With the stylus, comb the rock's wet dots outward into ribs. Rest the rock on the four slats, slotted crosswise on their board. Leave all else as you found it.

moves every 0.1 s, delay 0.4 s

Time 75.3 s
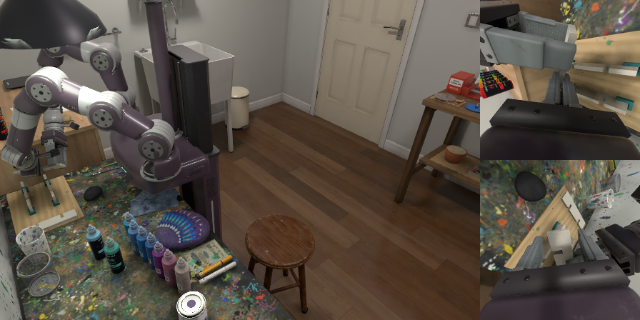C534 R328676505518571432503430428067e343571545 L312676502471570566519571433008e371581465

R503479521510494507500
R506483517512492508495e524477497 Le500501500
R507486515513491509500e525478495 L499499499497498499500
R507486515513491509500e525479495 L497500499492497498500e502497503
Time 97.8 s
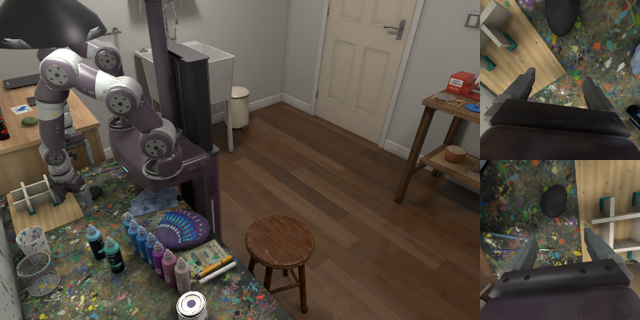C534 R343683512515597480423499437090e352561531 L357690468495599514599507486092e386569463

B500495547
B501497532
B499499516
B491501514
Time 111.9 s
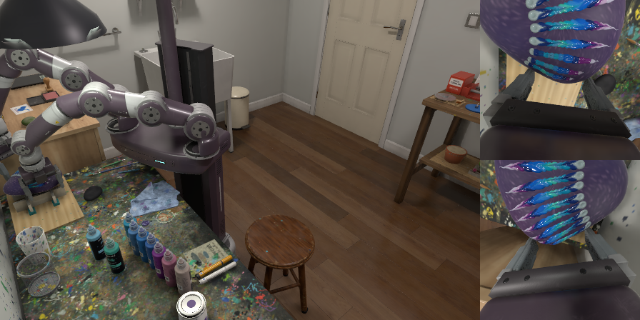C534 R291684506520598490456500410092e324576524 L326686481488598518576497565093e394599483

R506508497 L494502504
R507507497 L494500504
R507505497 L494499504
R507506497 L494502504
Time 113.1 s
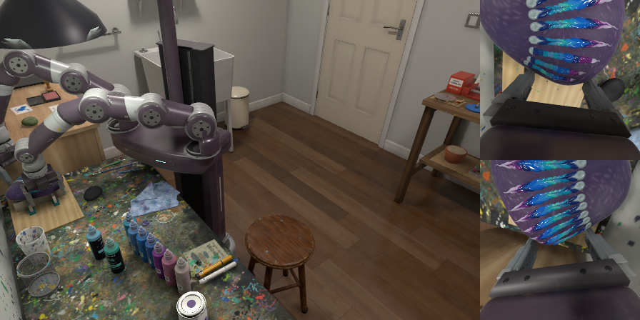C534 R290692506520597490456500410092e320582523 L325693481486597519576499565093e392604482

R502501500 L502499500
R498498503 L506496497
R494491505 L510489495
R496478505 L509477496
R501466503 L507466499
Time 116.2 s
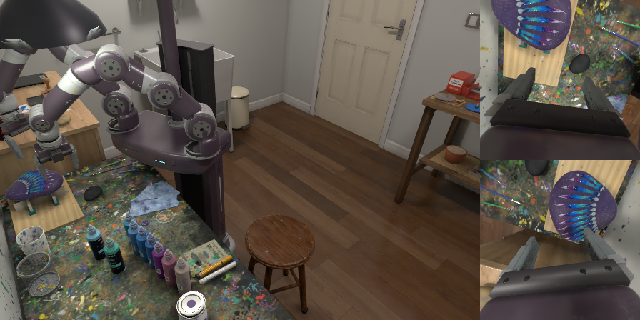C534 R305664513522597489455500411090e340560531 L345664481484597519576500565092e411571484

hold
hold
hold
hold
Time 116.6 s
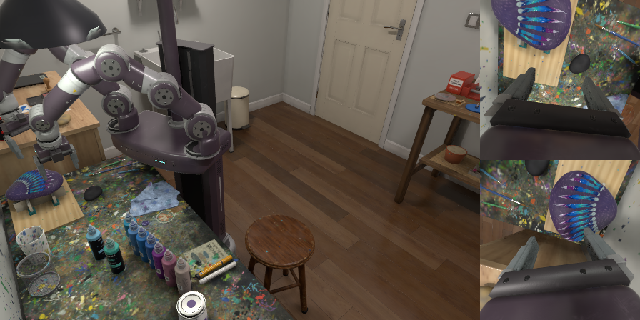C534 R305664513522597489455500411090e340560531 L345664481484597519576500565092e411571484

done
